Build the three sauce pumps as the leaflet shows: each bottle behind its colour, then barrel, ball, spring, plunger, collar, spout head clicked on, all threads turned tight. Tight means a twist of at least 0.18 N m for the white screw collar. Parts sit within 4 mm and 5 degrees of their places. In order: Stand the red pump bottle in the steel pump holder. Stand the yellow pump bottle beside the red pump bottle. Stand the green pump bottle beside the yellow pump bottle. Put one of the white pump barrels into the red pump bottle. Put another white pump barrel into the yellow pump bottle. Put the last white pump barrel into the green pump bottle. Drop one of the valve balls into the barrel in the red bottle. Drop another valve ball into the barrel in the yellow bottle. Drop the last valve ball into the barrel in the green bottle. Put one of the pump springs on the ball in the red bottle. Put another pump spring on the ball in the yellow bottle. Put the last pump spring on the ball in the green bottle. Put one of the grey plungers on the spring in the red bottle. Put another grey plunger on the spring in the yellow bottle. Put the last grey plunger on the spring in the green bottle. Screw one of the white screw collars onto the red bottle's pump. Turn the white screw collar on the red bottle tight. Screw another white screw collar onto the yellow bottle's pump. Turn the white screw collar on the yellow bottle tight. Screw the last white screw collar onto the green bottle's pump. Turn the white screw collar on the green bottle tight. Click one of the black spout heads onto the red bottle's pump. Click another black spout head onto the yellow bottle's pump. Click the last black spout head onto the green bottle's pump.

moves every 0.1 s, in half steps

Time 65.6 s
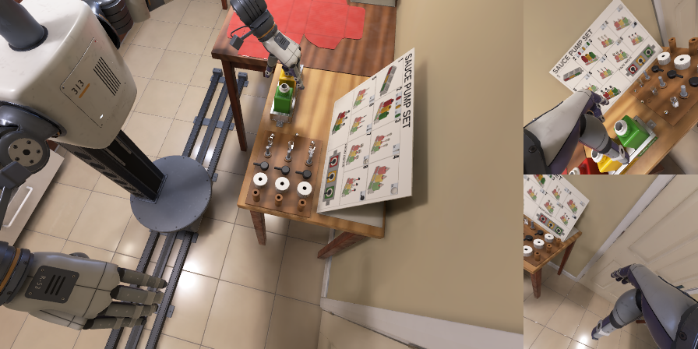C567 R443609253500600500597500477096t515488623i521606624m504606625r487607622l472604602e342586240 L513654393506600498412506548069t515511623i515397625m506457579r490460566l479461559e455622481

Lm500500495
hold
hold
hold
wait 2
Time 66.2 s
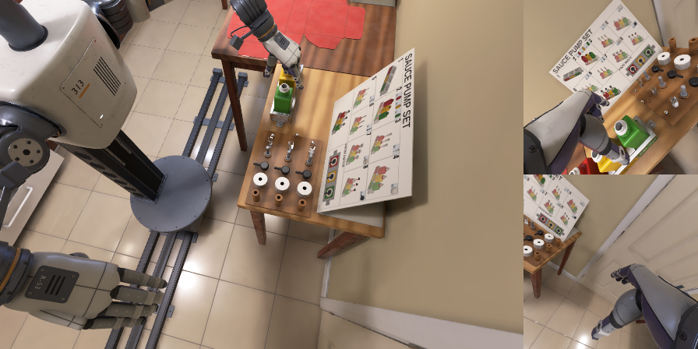C567 R443609253500600500597500477096t515488623i521606624m504606625r487607622l472604602e342586240 L513654393506600498412506548069t515512623i515399625m506457574r490460566l479461559e455622481

L506500487500498500500t501486501i500508500
L514502471502496501500t501484500i500511500
L526514445501494503500t500485498e542500446
L535528427501492503500t500490493i500510490e550506430
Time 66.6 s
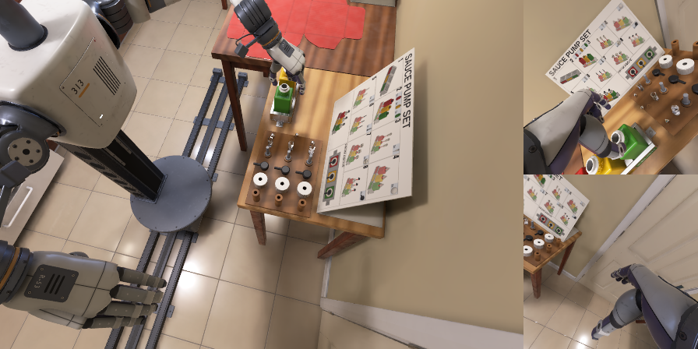C567 R443609253500600500597500477096t515488623i521606624m504606625r487607622l472604602e342586240 L516656386504600499411504545047t515495623i515410625m506457574r490460566l479461559e460622476

L536552426501490503500t500488485i500512482e547518428
L532570432501488503500t501490485i501511483e538526434
L527584444501488503500t501489489i501509491
L524592451501488503500t501490495i501510498
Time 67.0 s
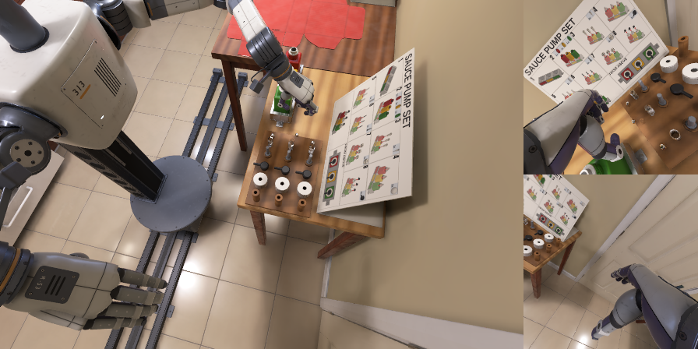C567 R443609253500600500597500477096t515488623i521606624m504606625r487607622l472604602e342586240 L522670373502600500407502538027t516482607i516425608m506457574r490460566l479461559e468626462

L517598463501490503500i501511500
L511592476501490503500t500497499i500501499
L505574489t500498499i500501498m500500499r500500499l500500499
L502548497500496500500t500495500i500503500m500499500r500499500l500499500
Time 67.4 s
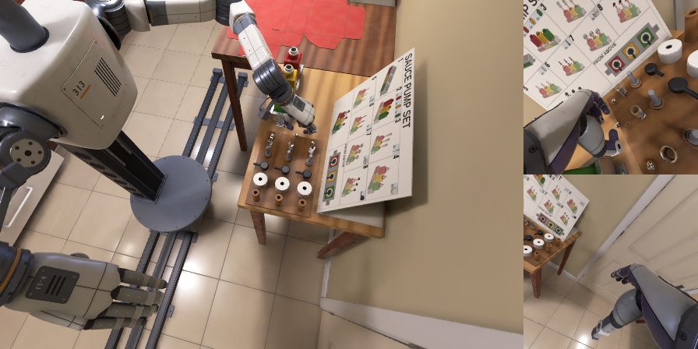C567 R443609253500600500597500477096t515488623i521606624m504606625r487607622l472604602e342586240 L524687368500600500405500533018t517476606i517430607m506457574r490460566l479461559e470635454

L500522500t500503500i501505500r500500499
Lt500500501i500503501m500500501r500500501l500500501
Lt500499500i500501500
Lt500494499i500503499m500500498r500500498l500500499
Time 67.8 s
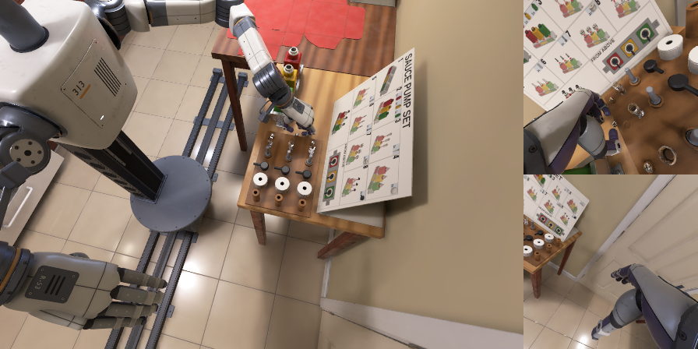C567 R443609253500600500597500477096t515488623i521606624m504606625r487607622l472604602e342586240 L524689368500600500405500532014t517475607i517434608m506457574r490460566l478461560e470637454

Lt500499500i500501500m501500500r500500499l501500500
Lt501498499i501504499m500500499r500500499l501500499
Lt501499501i500499501m500500502r500500501l500500501
Lt500498500i500501500m499500500l500500499
Lt500500501i499498501m500500501l500500501
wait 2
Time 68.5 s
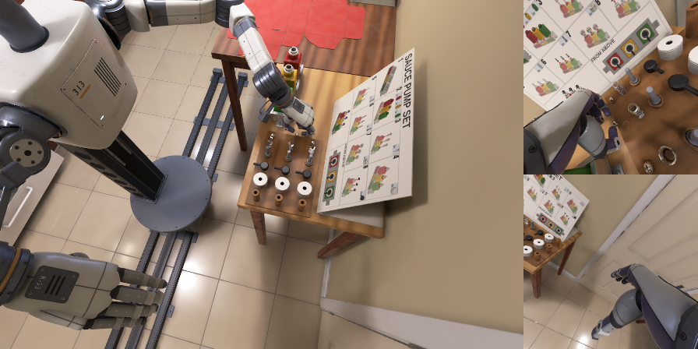C567 R443609253500600500597500477096t515488623i521606624m504606625r487607622l472604602e342586240 L524689368500600500405500532011t517472607i517435608m506457574r490460566l479461560e470637454

L500510500e500498500
L500522500e499500502
L500528500e499508497
L500526500
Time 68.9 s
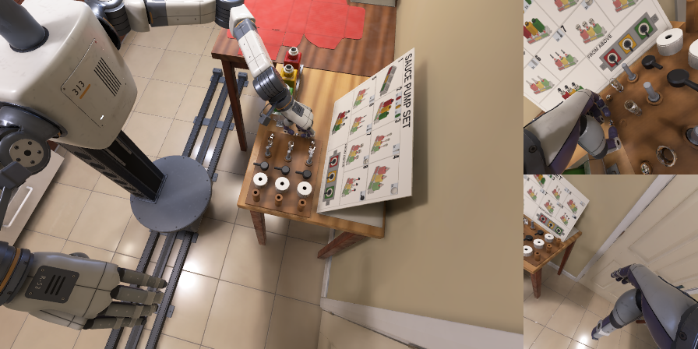C567 R443609253500600500597500477096t515488623i521606624m504606625r487607622l472604602e342586240 L524693368500600500405500532011t517472607i517435608m506457574r490460566l479461560e470637454

L500516500
hold
hold
hold
Lt500495499i500505500
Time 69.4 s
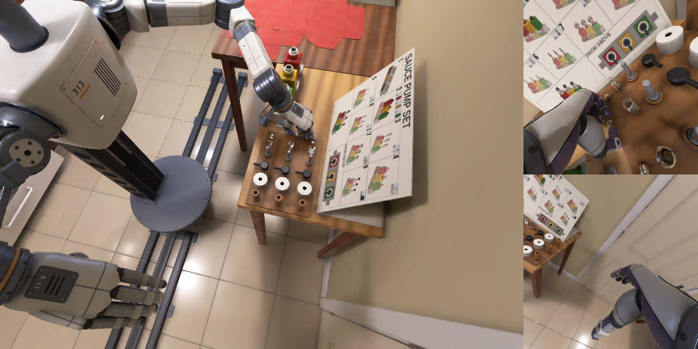C567 R443609253500600500597500477096t515488623i521606624m504606625r487607622l472604602e342586240 L525694368500600500405500532011t517472607i517435608m506457574r490460566l479461560e469638454

L500502500
Lt500495500
Li500505500
hold
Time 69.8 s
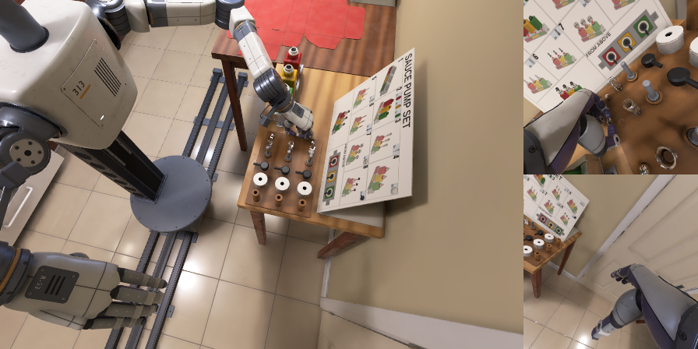C567 R443609253500600500597500477096t515488623i521606624m504606625r487607622l472604602e342586240 L525694368500600500405500532003t517467607i518440608m506457574r490460566l479461560e469638453

Lt500499500i500504501
Lt500502500i500501500
Lt500499498i500502498m500500498r500500499l500500498
L499502502t501498498i501502498m500500497r500500497
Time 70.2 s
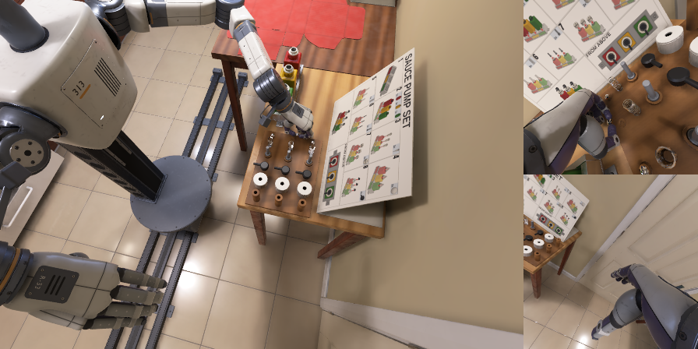C567 R443609253500600500597500477096t515488623i521606624m504606625r487607622l472604602e342586240 L525694368500600500405500532003t517467606i518442607m506457573r490460565l479461559e469638453

Lt501496498i501503499m500500497l501500497
Lm500500497r500500497
L500498500m500500497r500500497l501499497
L500484500t500497499i500504499m500500497
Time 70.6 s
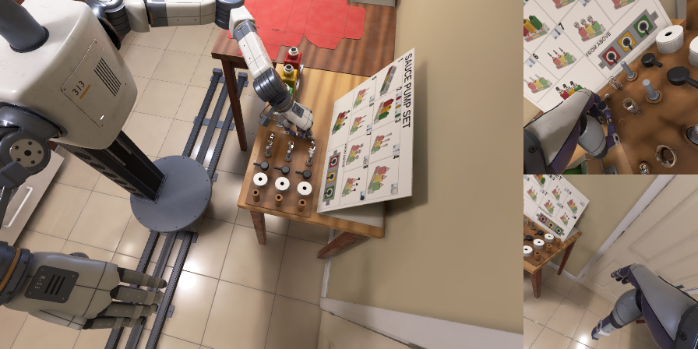C567 R443609253500600500597500477096t515488623i521606624m504606625r487607622l472604602e342586240 L524693368500600500405500532001t518466606i519442608m506457569r490460562l479460556e469638454

L500464500m500500497r500500497l500500498
L501432503t500497499m500500497r500499497l500500498
L500410512t500498500i500503499r500499498
L498398532m500499499l500499499e495448533
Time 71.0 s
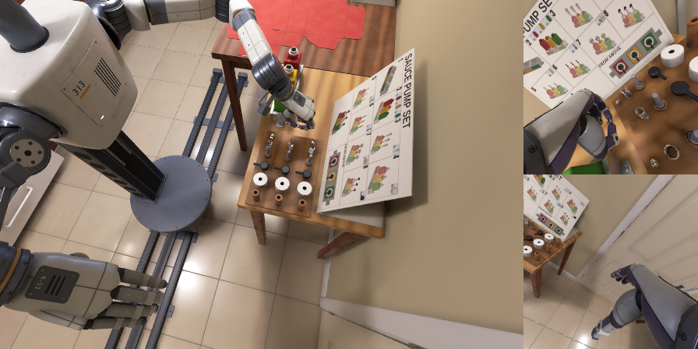C567 R443609253500600500597500477096t515488623i521606624m504606625r487607622l472604602e342586240 L524679370500600500405500532001t518466606i518443608m506457566r490459559l479460554e470633455

L499400554m500499501r500499501
L498408570l500500501
L497420582
L496440595
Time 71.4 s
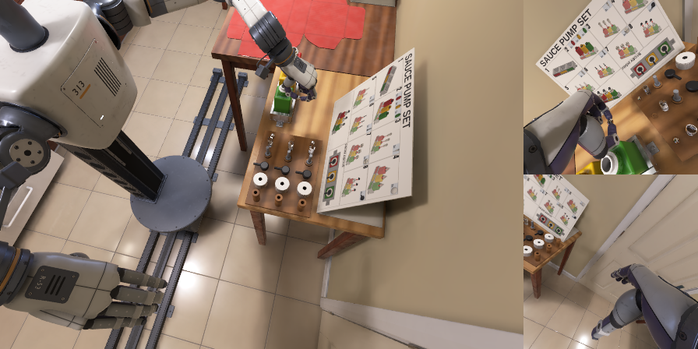C567 R443609253500600500597500477096t515488623i521606624m504606625r487607622l472604602e342586240 L524661385501600500405500532002t518466607i518443608m506456567r490458560l478460554e466624466

L496460605
L497478612
L494492615e439488575
L494500615
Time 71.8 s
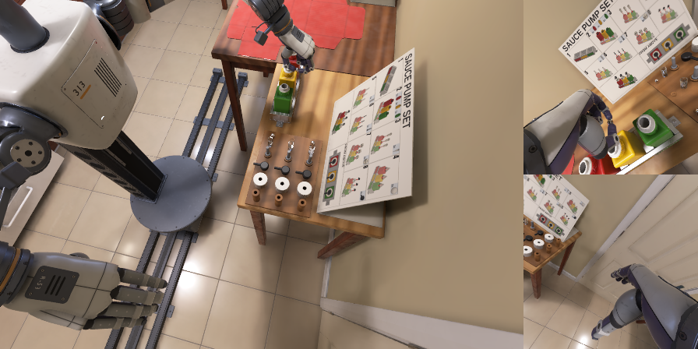C567 R443609253500600500597500477096t515488623i521606624m504606625r487607622l472604602e342586240 L523658408500600500405500532002t518466607i518443608m506456567r490458560l478460554e455622482

L495500614
L497500612
L495502607
L497508579
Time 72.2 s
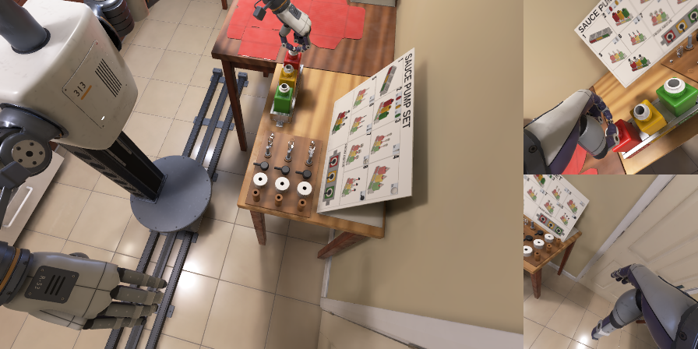C567 R443609253500600500597500477096t515488623i521606624m504606625r487607622l472604602e342586241 L522658430500600500405500532002t518466607i518443608m506456567r490458560l478460554e442621494

L500514545
L501512517
hold
hold
hold
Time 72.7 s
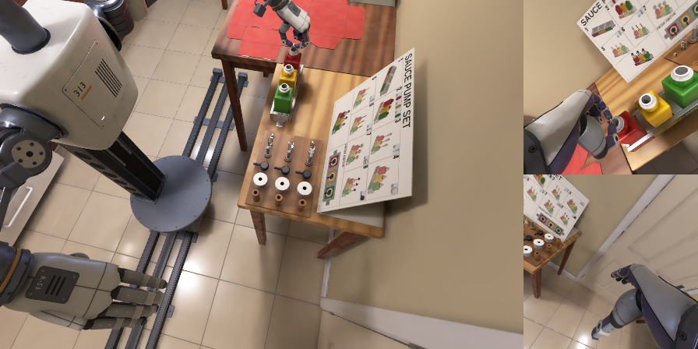C567 R443609253500600500597500477096t515488623i521606624m504606625r487607622l472604602e342586241 L522660433500600500405500532002t518466607i518443608m506456567r490458560l478460554e438622496

hold
L500500500
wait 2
L501506498
L501510498
